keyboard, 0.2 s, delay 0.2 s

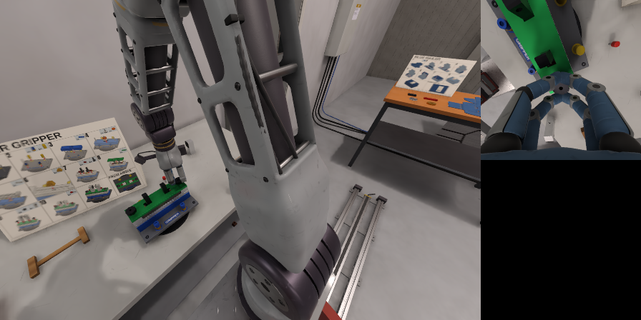R -222 441 394, 0 100 1, -43 -1 91, 0, tips 19 -4 146, 18 3 145, -18 4 146, -18 -2 145. Base. Camera 564, 0 66 75, 100 0 0

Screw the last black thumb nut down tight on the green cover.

> s1 e25
